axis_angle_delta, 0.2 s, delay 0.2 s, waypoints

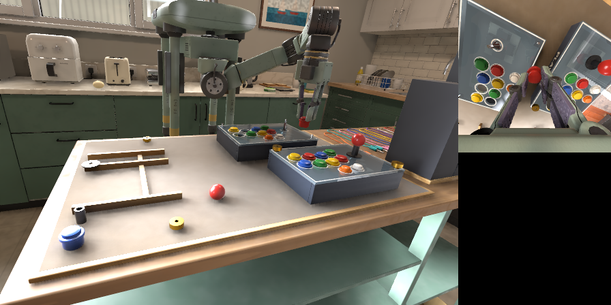R 654 145 152, 0 1 -100, 91 41 1, 23. Base. Camera 1235 -357 305, -85 38 -38, 38 92 8

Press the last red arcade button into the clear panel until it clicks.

position: -7.8 -8.8 -1.2; rotation: -0.03 0.05 -1.00 17.3; gripper: 1.3
base: -0.1 0.0 0.0
